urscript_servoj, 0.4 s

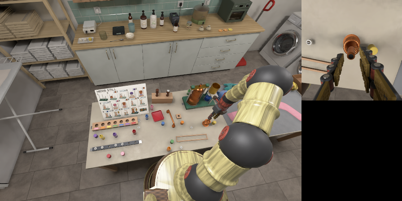R joints 37 29 41 84 0 26 125, 472 -329 948, -1 1 -100, 31 -95 -1, 33. Torso joints 417. Base. Camera 47 184 1895, 54 -2 -84, -3 -100 0
servoj([0.6405, 0.5041, 0.7168, 1.4693, -0.0028, 0.4609, 2.1857])
rq_move(191)
set_torso([0.417])
set_base([0.000, 0.000, 0.0000])

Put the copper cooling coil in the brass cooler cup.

servoj([0.6411, 0.5516, 0.7315, 1.4424, -0.0030, 0.4215, 2.1856])
